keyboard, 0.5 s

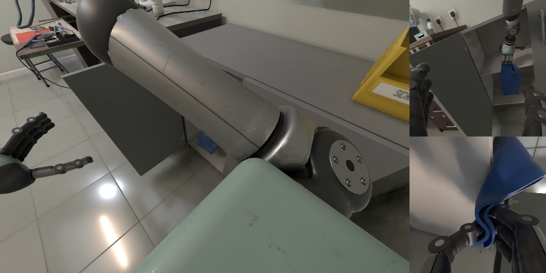R 30 521 566, 0 88 47, -71 33 -62, 0, tips 0 1 141, 23 15 147, 0 18 149, -23 15 147. L -365 305 230, 55 8 83, 73 43 -53, 126, tips 0 76 145, 23 -74 147, 0 -74 147, -23 -74 147. Camera 1032, 0 78 63, 100 0 0

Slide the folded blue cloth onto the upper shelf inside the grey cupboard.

R> d39 f7 w71 i8 e1 l12
